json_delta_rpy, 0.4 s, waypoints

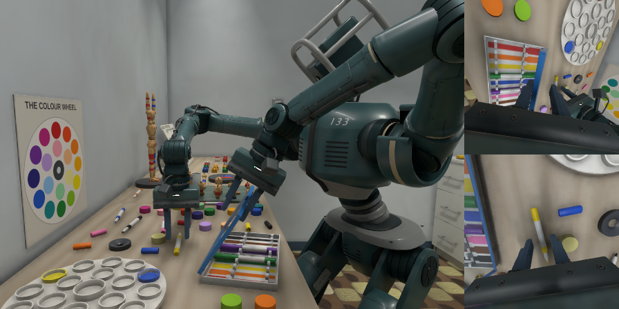R 480 -119 31, -1 0 -100, 92 -40 -1, 35. L 414 57 134, 34 -31 -89, 67 -58 46, 33. Base. Camera 720 593 331, -48 -87 -13, -87 48 1

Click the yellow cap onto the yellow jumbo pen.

{"right": {"position": {"x": 0.0, "y": 0.0, "z": -16.0}, "rotation": {"roll": -0.5, "pitch": -0.1, "yaw": 0.0}}, "left": {"position": {"x": 0.7, "y": -0.5, "z": 1.0}}, "base": {"forward": -0.4, "left": 0.2, "turn_left": 0.0}}
